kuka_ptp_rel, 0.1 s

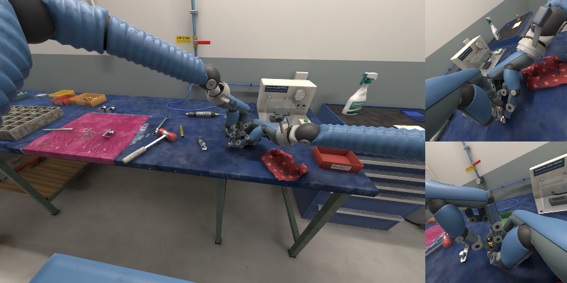R joints 92 44 73 102 61 15 -85, 732 -6 38, -7 79 -61, 100 8 0, 8, tips 26 51 198, 29 97 200, 11 72 101, -18 68 90. L joints 124 19 50 95 -78 -31 31, 730 5 82, 1 2 -100, -77 64 1, 1, tips 28 -59 198, 43 -89 201, 10 -82 198, -19 -69 90. Torso joints 191. Camera 107 12 491, 80 13 -59, 16 -99 0

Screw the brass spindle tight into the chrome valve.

R: GRIP(0.0)
L: PTP_REL {A1 -2.80, A2 1.15, A3 3.49, A4 -2.05, A5 3.55, A6 -2.66, A7 -9.60}
L: GRIP(0.0)
